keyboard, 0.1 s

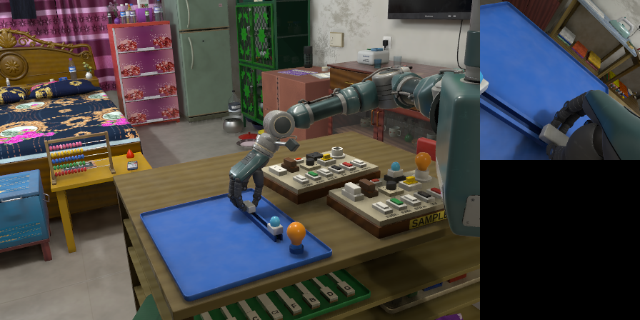R -7 492 1057, 0 100 0, -91 0 -41, 18, tips 15 30 125, 24 63 126, 7 62 126, -10 40 66, -21 39 60. Base. Camera 528, -2 33 94, 100 6 0

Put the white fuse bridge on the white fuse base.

> r3 x15 thumb 0 4 -2 middle 0 1 -1
